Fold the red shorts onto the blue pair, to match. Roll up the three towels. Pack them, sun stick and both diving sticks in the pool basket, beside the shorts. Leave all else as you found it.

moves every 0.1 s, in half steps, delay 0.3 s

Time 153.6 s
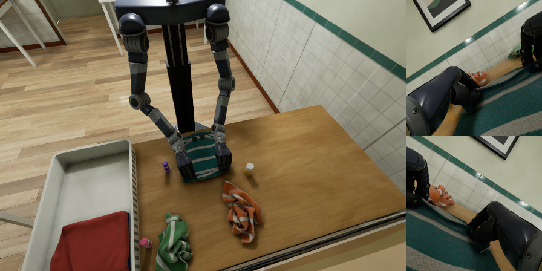C553 R483728352536567435518426435002t514537624i521552626m503556627r487548622l473549609e405680447 L520728363503567426482574565000t523459624i522443627m507452625r487453622l472451609e533683487

R500500502
hold
hold
R499498504509500502500t505532485i498480491 L501498504511500504500t497472486i497523490m498508495
R497498507518500506500t503520492i499491496m501497496r499507501l498507501 L501498506520500506500t495484493i498512495m498500498r499492501l498493501
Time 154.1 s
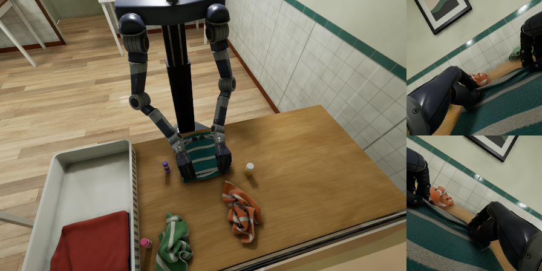C553 R483728353536566434517426435002t514537624i521552626m503556627r487548622l473549609e405680447 L520728363503566425483575564000t523459624i522443627m507452625r487453622l472451609e533683486

R497496507520500506500t502495500i500512501m501512499r499519501l497518502 L500496508520500506500t493509500i499493499m499484501r499481502l497481502
R497496505520500506500t501479500i500526500m501519499r500526500l500530500 L500496508519500504500t492527501i499482499m500472501r500472502l500469500
R497496505517500504500t501474500i499526498m500522499r500524499 L499496504517500504500t493530501i499479498m500469501r500476499
R499496504515498503500t500476500m500514499r501513498 L499498504515500505500t496525500i499483499r501486498
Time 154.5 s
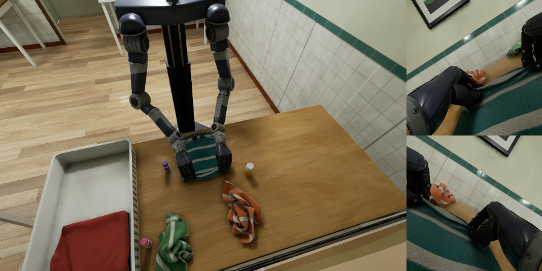C553 R483728354534574441520434428005t514538624i521556627m504560626r486556623l471557611e404682451 L520729364500574433480566572000t522459623i522440627m504450624r487444623l470443611e531684490

R501502504513498505500t500479500i500506499r501507499l501506499 L499502504515500503500t497521499i499493499m500492500r501493498l502495499
R501504504515500505500t499480500m500501500 L499502504515500503500t497519499
R501504504515500505500t499481500 L498504502517500502500t498519499
R501504504518500506500t499482500e490488473 L498506502519500504500t498516500l500499500
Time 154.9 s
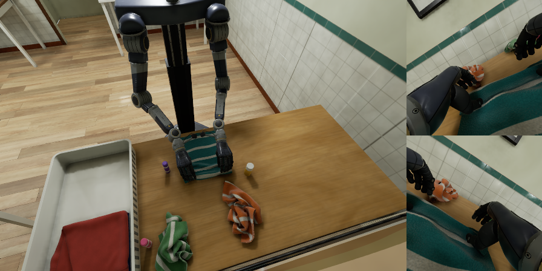C553 R482727354532581451522443421045t516521623i521581625m504580625r487579622l472581610e406683453 L520727365498581442477556579046t515480623i521420625m504419625r487421622l472419610e526685491

R500504502520500508500t499483500 L501506504522500506500
R498506502522500507500t498485500 L501508504524500505500t499511501
R498508500522500507500t498488500 L500508502523500503500t500509500
R498508500522500507500t498491500 L502506502523500503500t500507500
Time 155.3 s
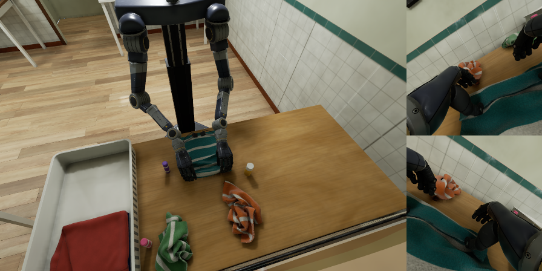C553 R482727354529588462524455414054t516511624i521580625m504581625r487581622l472583609e403680447 L519727365494588453475545586055t514490623i521420625m504419625r488419621l473417609e533683487

R496506501520500508500t498493500 L502506502524500505500
R496504501520500508500t498495500 L502504502522500506500t500503500
R498504498522500507500t499498500 L502502500522500506500t500501501
R500502498522500507500t499501500 L502500498522500506500t500499501
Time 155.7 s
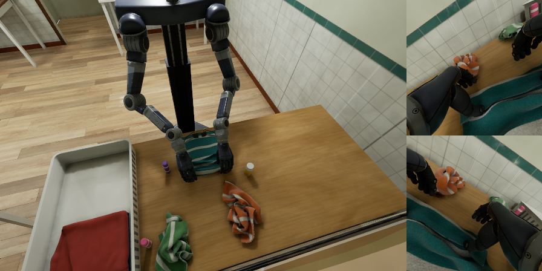C553 R483728355525594477526471408060t515505624i521580625m504580625r487581622l472583609e401674438 L520728365490594468474528592060t514494624i521420625m504419625r488419621l472417609e541678481

R499500496520500508500t499503500 L502498498521500504500t500497501
R500498498515500505500t499504500 L502496500515500503500t500496500
Rt500505500 L500496500507500503500t501494500
Rt501506500
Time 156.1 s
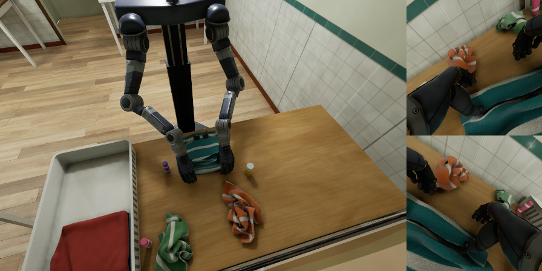C553 R482728354520598493527488404060t514505624i521580625m504580625r487581622l472583609e402667429 L520728365486598485473511596059t514494625i521420625m504419625r488419621l472417609e544673473

Rt501505500 Lt500496500
hold
R500498500 L500500502
hold
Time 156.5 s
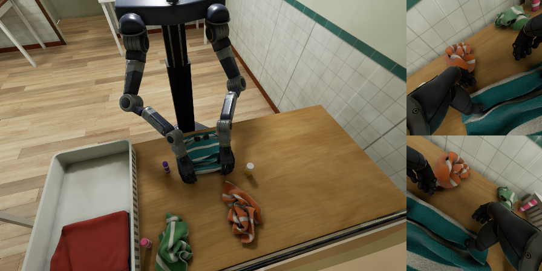C553 R482728354519598496527491404054t514512624i521580625m504580625r487581622l472583609e402666428 L520728365485598488473508596053t515488625i521420625m504419625r488419621l472417609e545672471

R500498500502500502500
R500500498507500503500 L500500500506500501500
R499502496513500503500 L501502496513500503500
R501502496515502505500 L503502493515500505500
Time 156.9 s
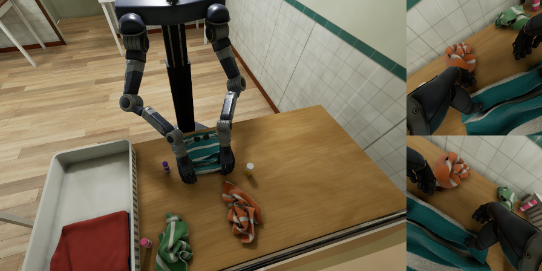C553 R482728354519598497527492404053t515513624i521580625m504580625r487581622l472583609e403666427 L520728364485598488473508596052t515487625i521420625m504419625r488419621l472417609e545672471

R501500494515502505500e523474473 L501502496515500505500
R501502494515500505500 L501502496515502503500
R501500496513500503500 L501500496513502503500
R500498500509500502500 L500498498507500503500
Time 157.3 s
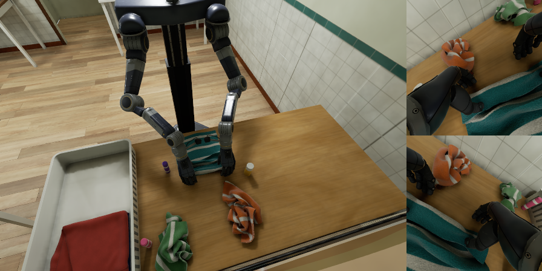C553 R482729353515598508526504404053t515513624i521580625m504580625r487581622l472583609e406661422 L520729363482598499473496596052t515487625i521420625m504419625r488419621l472417609e544668465

hold
hold
hold
hold
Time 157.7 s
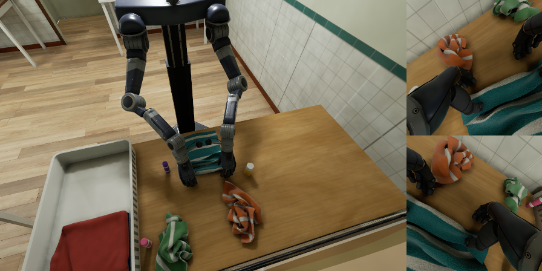C553 R483729352513598515526511404053t515513624i521580625m504580625r487581622l472583609e409659420 L520729363480598505474490596052t515487625i521420625m504419625r488419621l472417609e544665462

hold
R500500502
R501502504 L498500502
R501502504 L498502502
hold
